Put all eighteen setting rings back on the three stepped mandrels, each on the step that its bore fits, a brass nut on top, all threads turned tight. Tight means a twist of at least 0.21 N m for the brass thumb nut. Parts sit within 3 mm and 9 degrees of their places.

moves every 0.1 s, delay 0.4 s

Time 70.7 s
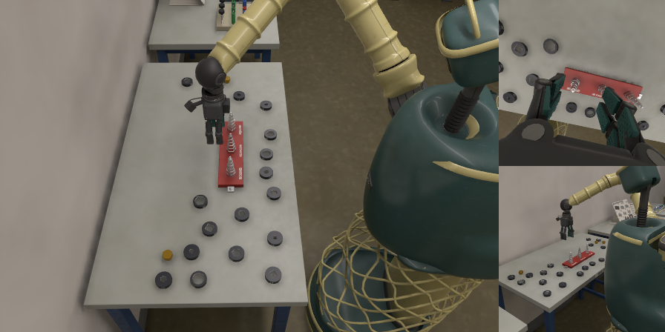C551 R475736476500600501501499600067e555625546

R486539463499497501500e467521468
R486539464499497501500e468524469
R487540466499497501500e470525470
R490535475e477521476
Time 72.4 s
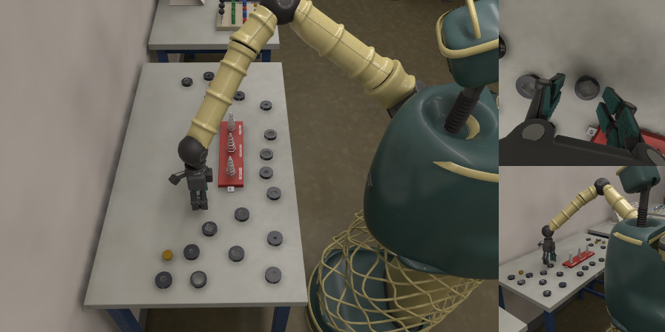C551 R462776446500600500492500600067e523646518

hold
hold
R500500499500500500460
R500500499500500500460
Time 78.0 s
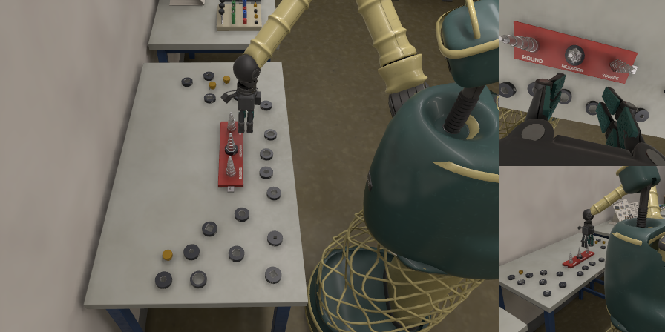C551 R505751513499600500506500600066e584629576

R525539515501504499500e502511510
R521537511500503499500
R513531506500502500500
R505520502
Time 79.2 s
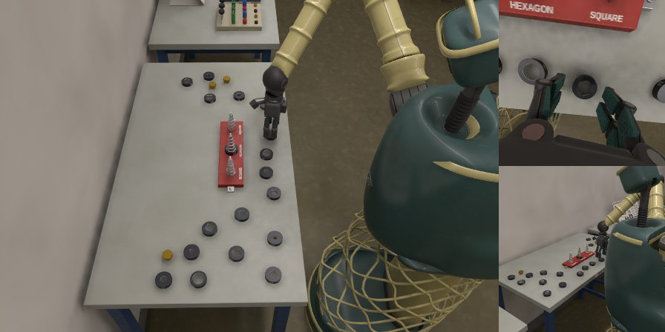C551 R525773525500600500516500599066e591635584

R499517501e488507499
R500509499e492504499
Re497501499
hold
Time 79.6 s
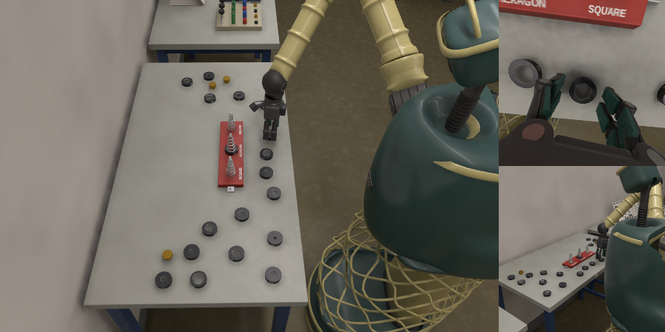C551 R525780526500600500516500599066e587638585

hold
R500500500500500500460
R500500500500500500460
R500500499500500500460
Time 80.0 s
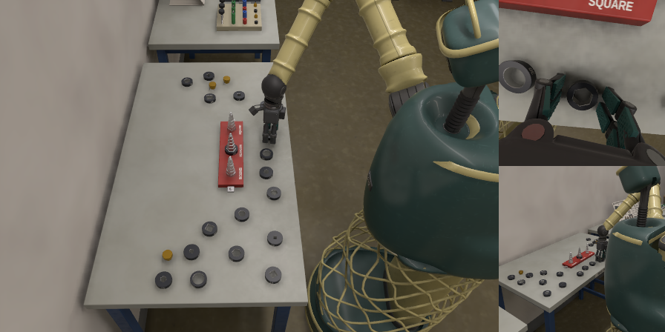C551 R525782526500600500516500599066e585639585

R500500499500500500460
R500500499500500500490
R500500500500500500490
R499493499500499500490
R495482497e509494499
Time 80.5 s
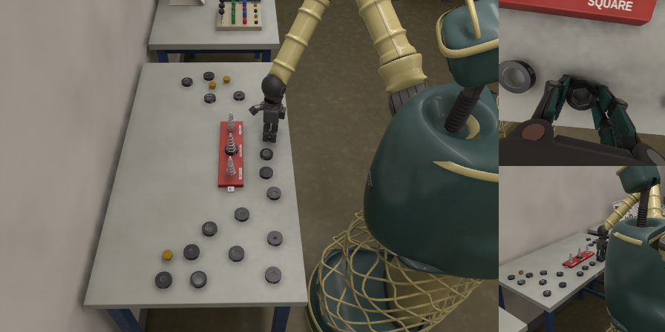C551 R525782526500600500516500599048e585639585

R487470491500498500500e508491496
R477463484501496500500e500489491
R468462479500495500500e491489487
R464465477500495499500e485491485
R462466477500494500500e482493484
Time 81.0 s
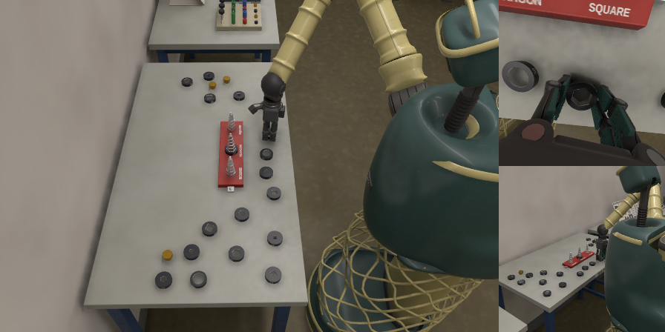C551 R523777526500600500515500599048e588636584

R462467477499494500500e482493484
R461469475499495501500e479494482
R460474474500495501500e475496480
R464485478500496500500
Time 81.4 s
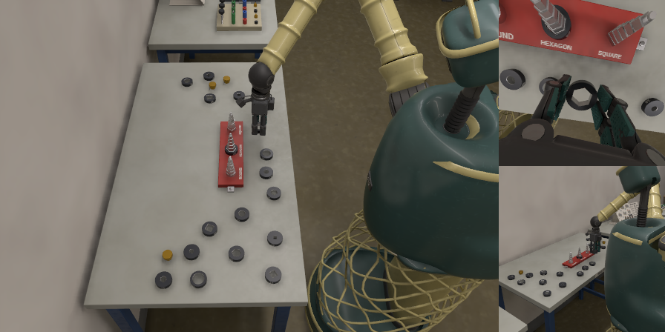C551 R510762517501600501508499600048e582632577

R473500483499497500500
R484508490
R494506497
R499501500500500501500
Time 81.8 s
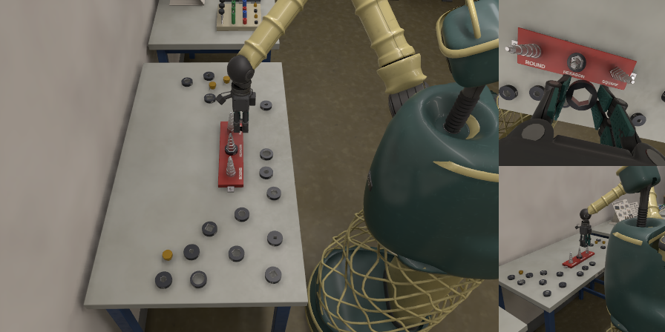C551 R493749507500600501499499600048e571630569

hold
hold
R501510499
R502521499500501500500e490507498
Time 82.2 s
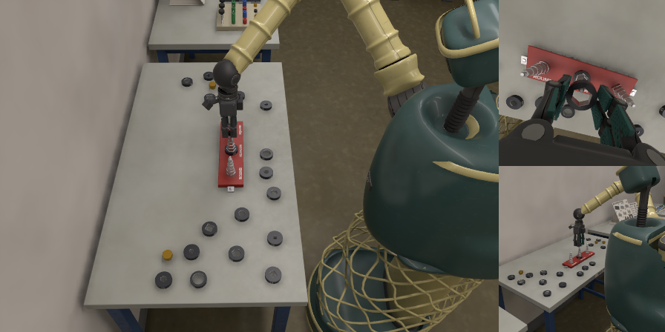C551 R486751503500600500498500600048e567631566

R501531500e486511498
R500534500e483512496
R501532499e483511496
R501526499e486509496
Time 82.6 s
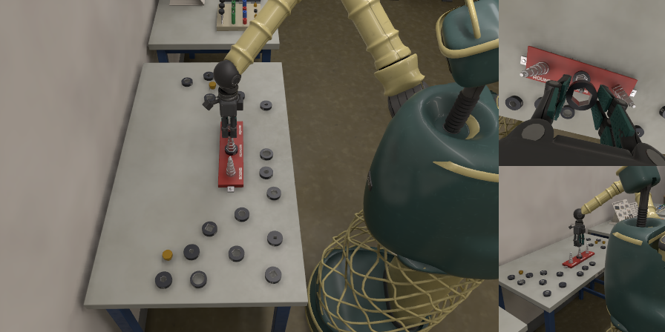C551 R487754503500600500498500600048e564632566

R501519500e490507497
R500512500e494505498
R500509499e495504499
R500508499
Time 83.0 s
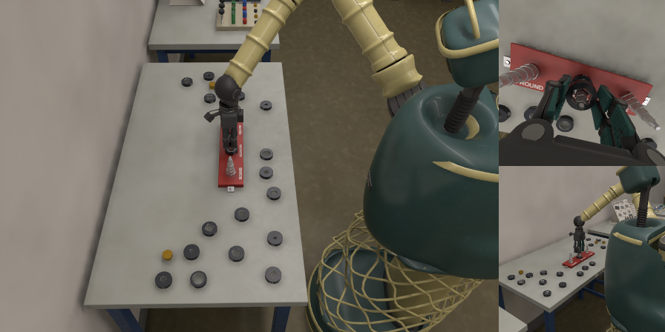C551 R487768503500600500498500600048e557637564

R500504500
hold
hold
R500502500500500500518
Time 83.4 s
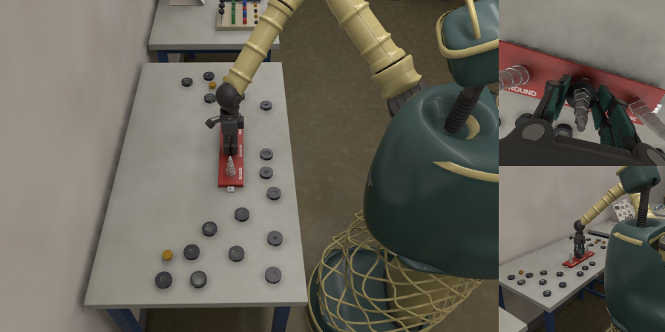C551 R487774503500600500498500600048e555639563

hold
hold
hold
R501493499
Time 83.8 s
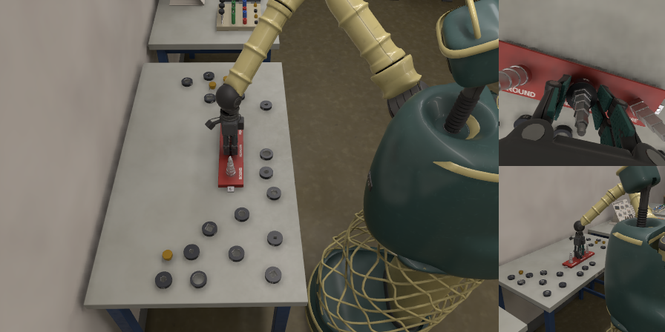C551 R487774503500600500498500600049e555639563

R500481499
R500466499e518487505
R500453499e524484507
R499453490e518483500
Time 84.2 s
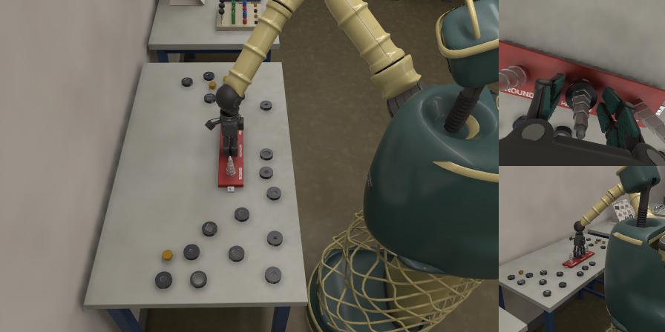C551 R487774503500600500498500600066e555639563

R496464475e504485487
R493479460e488488475
R491491450e478491467
R492499446e472493462
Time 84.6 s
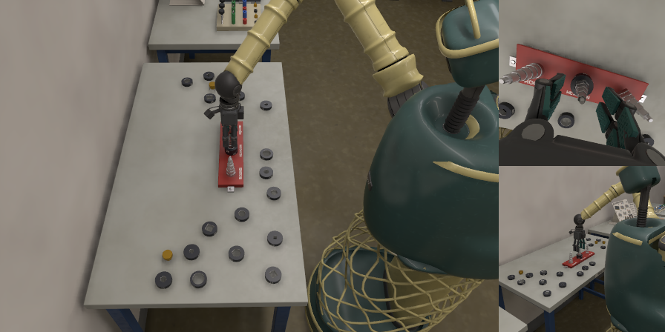C551 R487756502499600500498500600066e563632565

R492503445e471496460
R492505445e472498460
R492507445e473501460
R492508446e474503459
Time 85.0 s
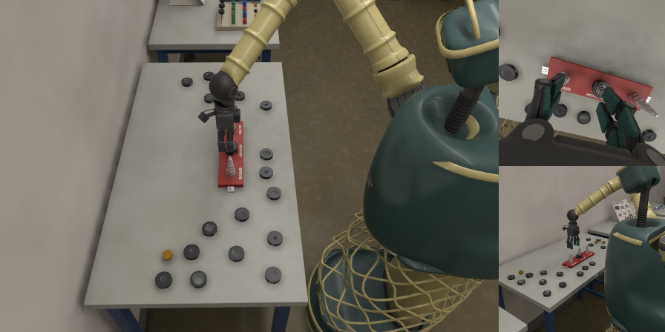C551 R483751482500600500499500600066e555628551

R491508446e475504458
R492508445e476506458
R492509446e477507458
R492509446e479508457
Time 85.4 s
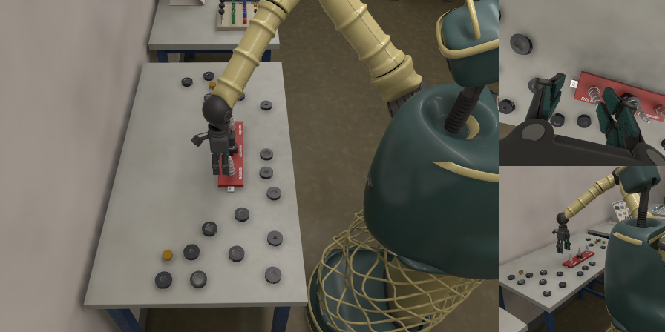C551 R480754459500600501499499600066e543627533

R491508445e481510457
R491508446e482512458
R492508446
R492508446499500500500
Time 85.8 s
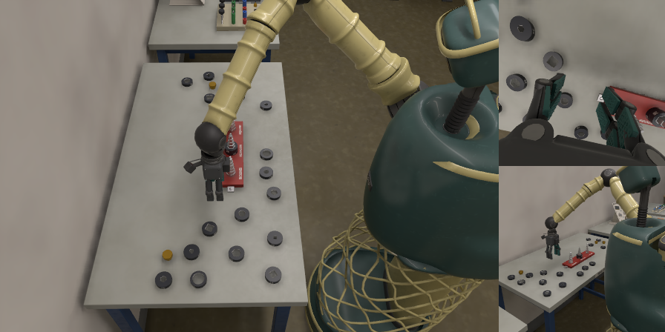C551 R476757436500600501498499600066e533630514

R492508446e486516458
R491508446e487518460
R491508447e489518459
R492508447e491519457
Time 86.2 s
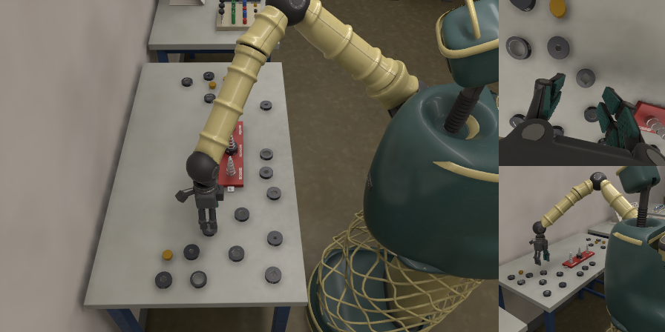C551 R472761412500600501498499600066e526635494

R492510446e492521457
R493513454e493521463
R495517469
R497515485
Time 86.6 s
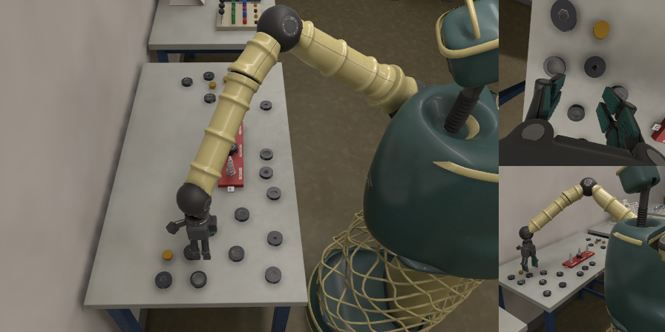C551 R468764389501600501498499600066e521644476

R499508495
hold
hold
hold
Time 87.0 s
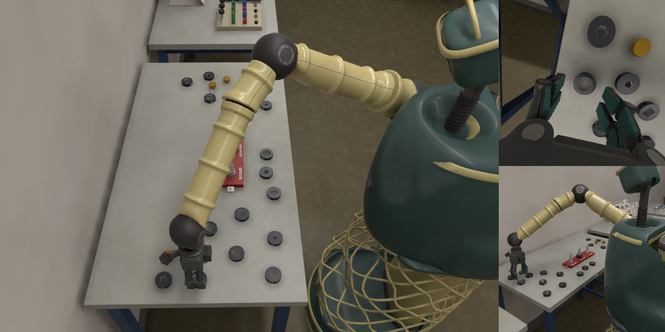C551 R466770375501600501498499600066e518652463

R499512506
R498523511
R499527509
R500522503e494512500
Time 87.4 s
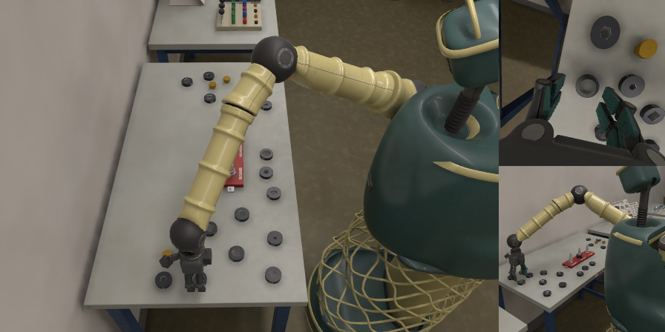C551 R466771374500600500498500600066e518652463

R501513500
hold
hold
hold
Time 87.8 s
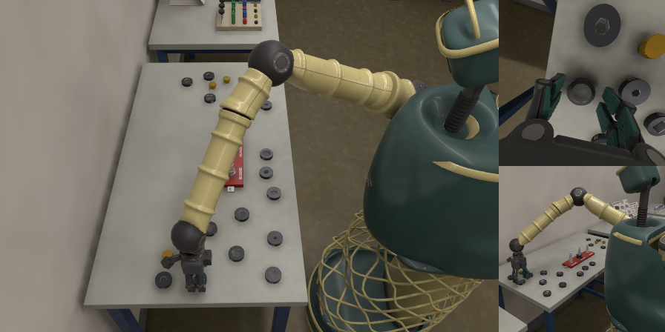C551 R465781378500600500498500600066e516656463

hold
R500500500500500500460
R500500500500500500460
R500500500500500500460
R501500500500500500460
R501500500500500500490
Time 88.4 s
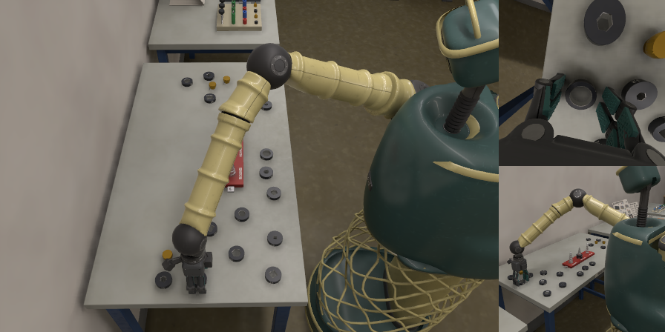C551 R465782377500600500498500600066e515657463

R500500500500500500490
R500498500500500500490
R501489505
R503478513
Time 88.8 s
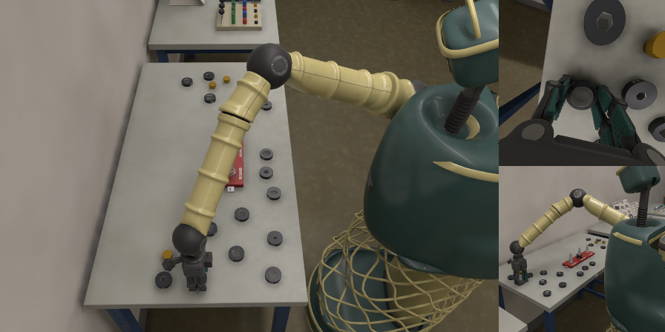C551 R465782378500600500498500600048e515657463

R507473529
R509475542e509473540
R510480550e509476546
R511484553e511477545
R512484553e513477544
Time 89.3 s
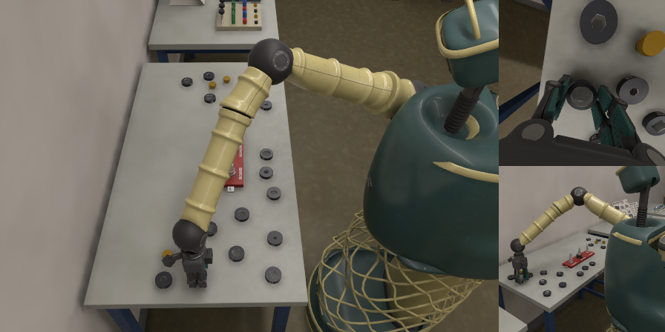C551 R466776381500600500498500600048e518650469

R512484552e515479544
R511485553e516481544
R511486553e517483545
R511485553e519484545
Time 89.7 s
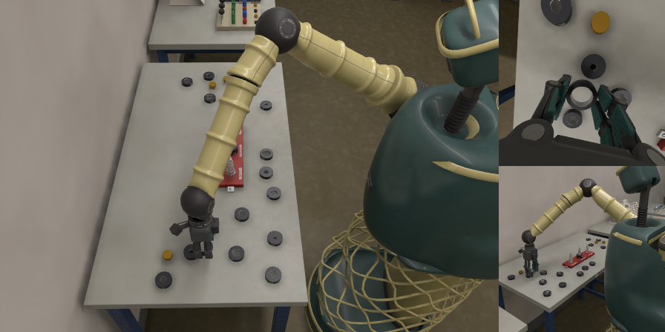C551 R471768403499600500498500600048e523639488

R512485553e521486545
R512485553e523487545
R511486554e525488545
R511485554e526490545
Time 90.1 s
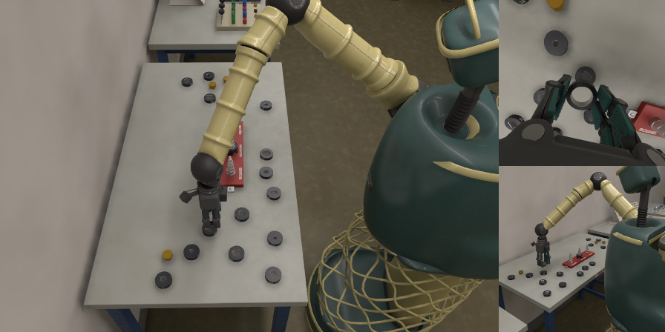C551 R476761425500600499498501600048e531631508

R512485553501500500500e528492544
R512486553e529494544
R511488552e529496542
R509494543e523499533
